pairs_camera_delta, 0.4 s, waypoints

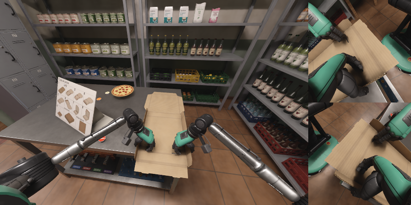R 161 257 542, 30 78 55, -95 18 27, 46, tips 15 14 124, 24 75 125, 6 75 125, -9 40 64, -21 39 58. L -60 241 559, -29 74 61, -95 -29 -10, 50, tips 14 -10 125, 24 -75 125, 6 -75 125, -10 -40 66, -21 -39 59. Base. Head 7 35. Camera 1417, 0 -79 -61

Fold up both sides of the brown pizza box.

R: position x=-34 y=-4 z=+8 rotation rx=+1.9 ry=-10.3 rz=+13.4 grip=-10 thumb thumb_x=+0 thumb_y=+10 thumb_z=-1 index index_x=+0 index_y=+0 index_z=+0 middle middle_x=+0 middle_y=+1 middle_z=+0 ring ring_x=+0 ring_y=+0 ring_z=+1 little little_x=+0 little_y=+0 little_z=+1 | L: position x=+34 y=+1 z=+2 rotation rx=-1.7 ry=+10.3 rz=-13.0 grip=-10 thumb thumb_x=+2 thumb_y=-13 thumb_z=-1 index index_x=+0 index_y=+0 index_z=+0 middle middle_x=+0 middle_y=+0 middle_z=+0 ring ring_x=+0 ring_y=+0 ring_z=+0 little little_x=+0 little_y=+0 little_z=+0 | base forward=+0 left=+0 turn_left=+0.0
